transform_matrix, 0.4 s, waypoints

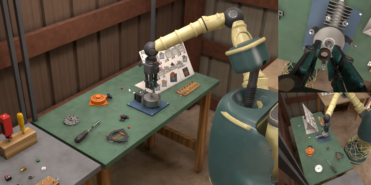R 722 -143 161, -1 0 -100, 1 -100 0, 25. Base. Camera -521 1447 1279, 56 -66 -50, -76 -65 0
matrix: 1.000 0.009 -0.013 0.722 0.009 -1.000 0.002 -0.143 -0.013 -0.003 -1.000 0.161; gripper: 0.025
base: 0.000 0.000 0.000

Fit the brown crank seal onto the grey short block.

matrix: 1.000 0.009 -0.009 0.731 0.009 -1.000 -0.005 -0.154 -0.009 0.005 -1.000 0.139; gripper: 0.000
